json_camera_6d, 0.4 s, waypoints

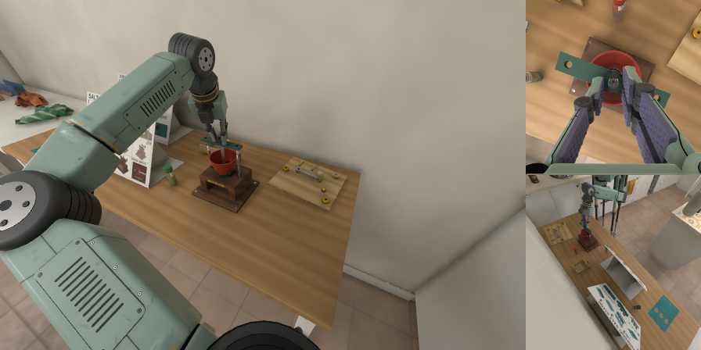R -137 -122 616, 3 51 86, 100 5 -6, 21. Base. Camera 534, 0 -76 -64
{"arm": {"position": [-0.137, -0.122, 0.616], "rotation": [0.073, -0.861, 0.503, 0.997, 0.047, -0.064], "gripper": 0.021}, "base": [0.000, 0.000, 0.000]}

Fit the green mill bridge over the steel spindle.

{"arm": {"position": [-0.136, -0.109, 0.627], "rotation": [0.076, -0.860, 0.504, 0.997, 0.050, -0.064], "gripper": 0.000}, "base": [0.000, 0.000, 0.000]}
